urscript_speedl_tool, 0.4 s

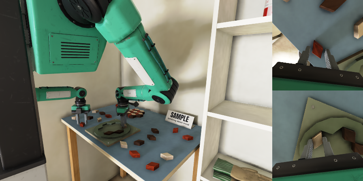R -79 412 898, 1 100 1, -25 1 -97, 28. L -367 424 945, 0 100 0, 100 0 1, 42. Camera 452, 0 21 98, 100 0 0

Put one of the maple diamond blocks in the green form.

speedl(in_tool([0.000, 0.000, 0.001, 0.00, 0.00, 0.00]), a=5) # right
rq_move(158) # right
speedl(in_tool([0.000, -0.001, -0.001, 0.00, 0.00, 0.00]), a=5) # left
rq_move(251) # left
